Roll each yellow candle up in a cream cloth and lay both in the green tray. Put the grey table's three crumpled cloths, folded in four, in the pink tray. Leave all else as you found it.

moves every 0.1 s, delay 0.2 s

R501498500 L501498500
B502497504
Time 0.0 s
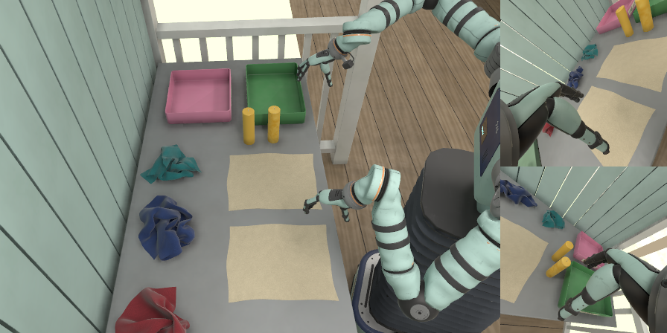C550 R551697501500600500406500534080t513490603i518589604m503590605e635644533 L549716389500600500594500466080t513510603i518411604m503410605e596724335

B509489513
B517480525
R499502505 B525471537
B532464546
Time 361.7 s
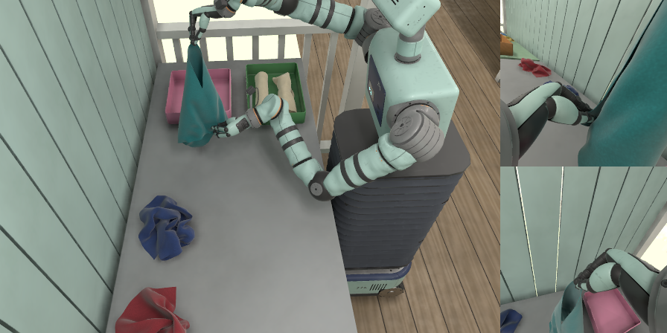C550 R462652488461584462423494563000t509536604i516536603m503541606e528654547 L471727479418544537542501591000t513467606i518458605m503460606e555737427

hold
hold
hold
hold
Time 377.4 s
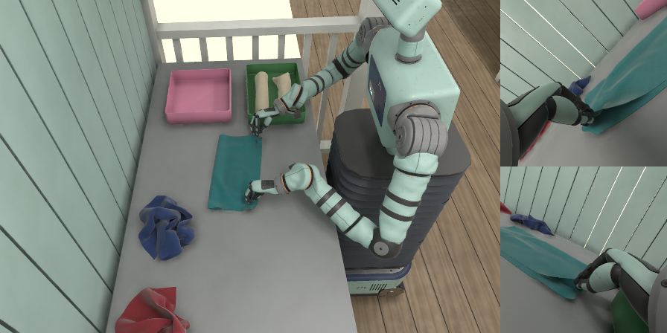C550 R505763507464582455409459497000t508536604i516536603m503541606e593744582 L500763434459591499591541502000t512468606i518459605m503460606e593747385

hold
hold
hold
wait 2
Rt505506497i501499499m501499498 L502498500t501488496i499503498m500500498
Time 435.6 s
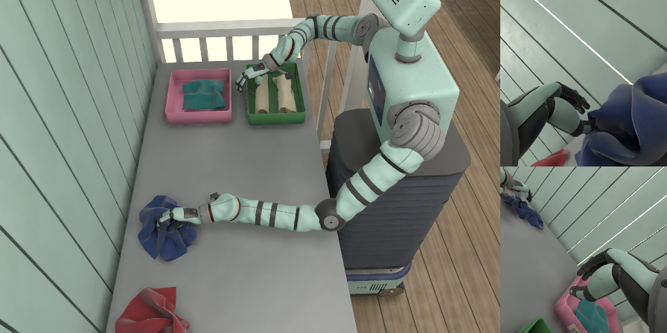C550 R496725523467594491410466474022t513522605i518556606m503557606e563708599 L436755404431571486569571514022t513478604i518444605m503443605e555734401

L496500500
L497499500
L499499499
hold
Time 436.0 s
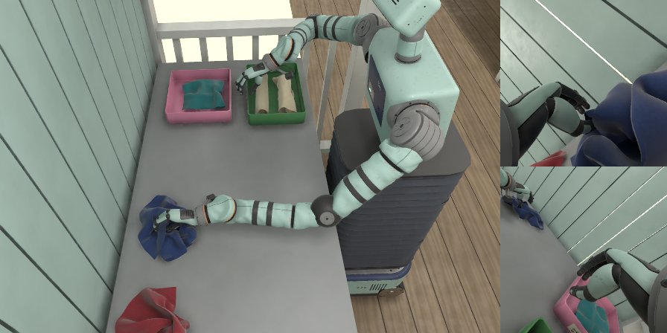C550 R496725523467594491410466474022t513522605i518556606m503557606e563708599 L433756404431571486569571514022t513478604i518444605m503443605e553732403

hold
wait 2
L501497499
L501497498
hold
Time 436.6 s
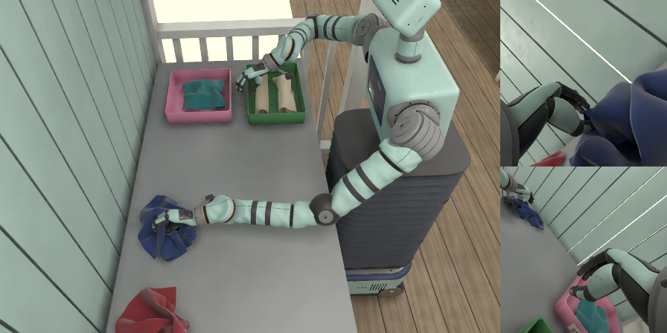C550 R496725523467594491410466474022t513522605i518556606m503557606e563708599 L433757404431571486569571514022t513478604i518444605m503443605e553732403

hold
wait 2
Lt500496500i500504500m500505500
hold
L501498500t500496500i500504500m500505500
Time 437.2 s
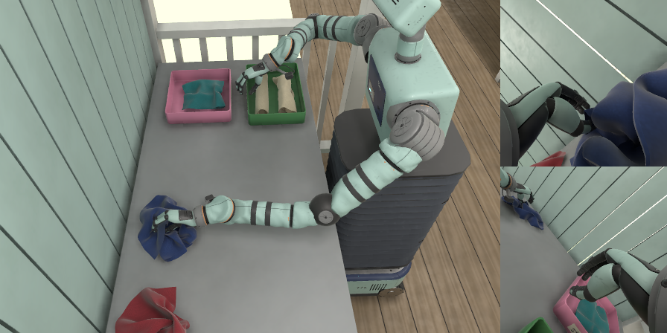C550 R496725523467594491410466474022t513522605i518556606m503557606e563708599 L433756404431571486569571514022t513478604i518444605m503443605e552732403

Lt500497500i500504500m500505500
Lt500497500i500504500m500505500
Lt500497500i500504500m500505500
Lt500496500i500505500m500505500
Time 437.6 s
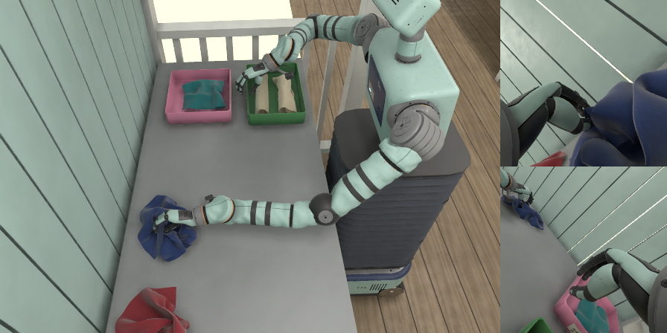C550 R496725523467594491410466474022t513522605i518556606m503557606e563708599 L433756404431571486569571514011t513474604i518449605m503450605e552732403

Lt500496500i500505500m500505500
Lt500496500i500505500m500505500
Lt500496500i500505500m500506500
Lt500496500i500505499m500505500
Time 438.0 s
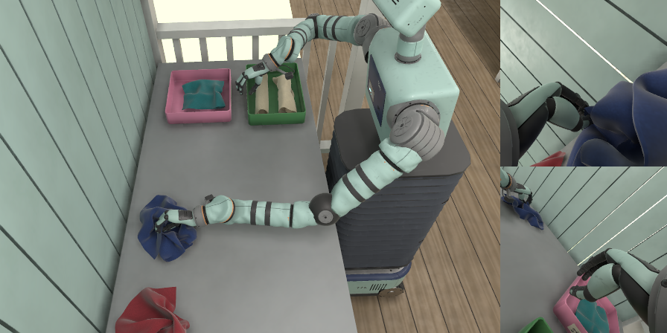C550 R496725523467594491410466474022t513522605i518556606m503557606e563708599 L433756404431571486569571514000t513469604i518455606m503457606e552732403

Lt500494500i500506498
L501499500t500496499i500503499
Lt500491497i499506498m501505497
Lt501486495i499509497m501507497
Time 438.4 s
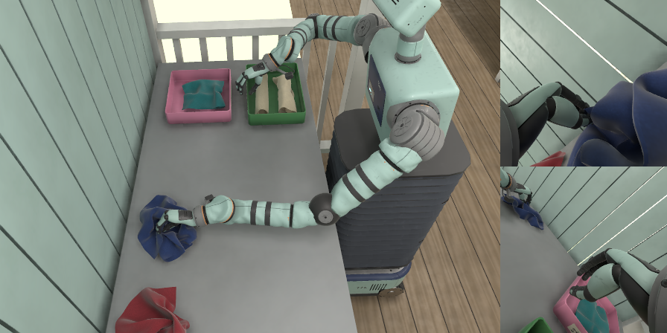C550 R496725523467594491410466474022t513522605i518556606m503557606e563708599 L433757404431571486569571514000t513470606i518457606m503459607e552732403

Lt501484495i499510496m501506497
Lm501506497
hold
L501498499
hold
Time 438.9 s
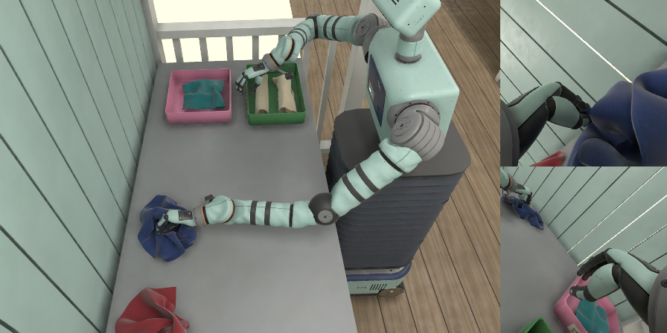C550 R496725523467594491410466474022t513522605i518556606m503557606e563708599 L433757404431571486569571514000t513470606i519459605m503460606e552732403

hold
L502498500
hold
hold
hold
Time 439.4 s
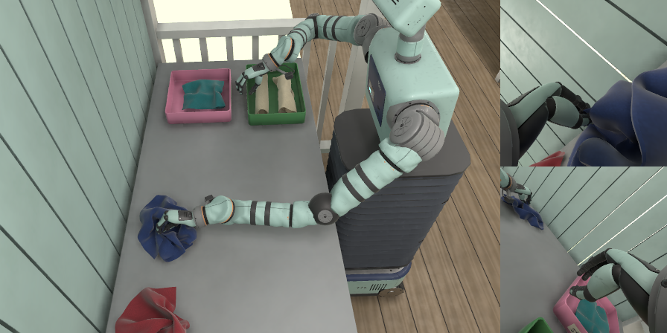C550 R496725523467594491410466474022t513522605i518556606m503557606e563708599 L433757404431571486569571514000t513470606i519459605m503460607e552732404

hold
hold
Lt500484494
hold
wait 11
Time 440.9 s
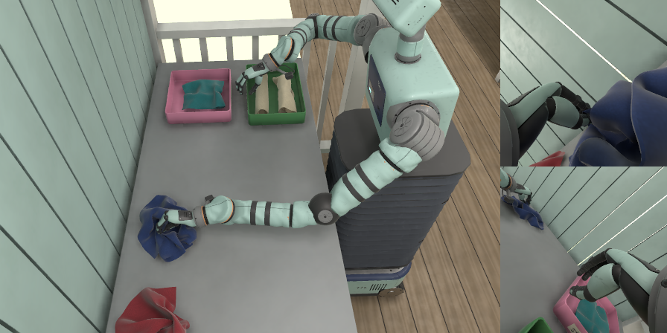C550 R496725523467594491410466474022t513522605i518556606m503557606e563708599 L433757404431571486569571514000t513470605i519459605m503460606e552732404

hold
hold
Li497509496
hold
